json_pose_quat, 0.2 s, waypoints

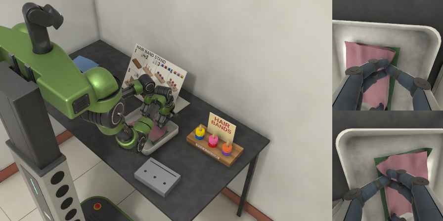R 555 -62 817, -35 1 -94, -94 4 35, 0, tips 0 -5 142, 12 6 145, -12 6 145. L 560 61 817, -35 2 -94, 94 -4 -35, 0, tips 0 5 142, 12 -7 145, -12 -7 144. Base. Camera -433 -984 2214, 54 49 -69, 67 -75 0
{"right": {"position": [0.555, -0.062, 0.817], "rotation": [0.122, 0.682, -0.710, -0.127], "gripper": 0.000, "thumb": [0.000, -0.005, 0.142], "index": [0.012, 0.006, 0.145], "middle": [-0.012, 0.006, 0.145]}, "left": {"position": [0.560, 0.061, 0.817], "rotation": [0.127, -0.711, -0.681, 0.121], "gripper": 0.000, "thumb": [0.000, 0.005, 0.142], "index": [0.012, -0.007, 0.145], "middle": [-0.012, -0.007, 0.144]}, "base": [0.000, 0.000, 0.000]}

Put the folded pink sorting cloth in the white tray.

{"right": {"position": [0.560, -0.062, 0.816], "rotation": [0.118, 0.679, -0.713, -0.128], "thumb": [0.000, 0.002, 0.139], "index": [0.012, -0.001, 0.142], "middle": [-0.012, -0.001, 0.141]}, "left": {"position": [0.565, 0.061, 0.816], "rotation": [0.123, -0.712, -0.681, 0.117], "thumb": [0.000, -0.002, 0.139], "index": [0.012, 0.000, 0.143], "middle": [-0.012, -0.001, 0.142]}}
